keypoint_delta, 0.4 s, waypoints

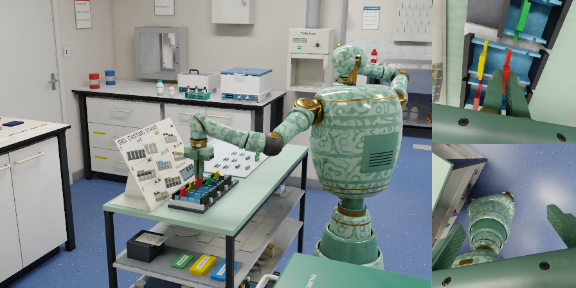R 672 505 2492, 0 100 0, 92 0 38, 110. L -67 638 1765, 0 100 0, 91 0 -41, 7. Base. Camera 741, 0 28 96, 100 0 0

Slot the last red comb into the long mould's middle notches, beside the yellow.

R500500500 L499508499493500504505499498 B500500500
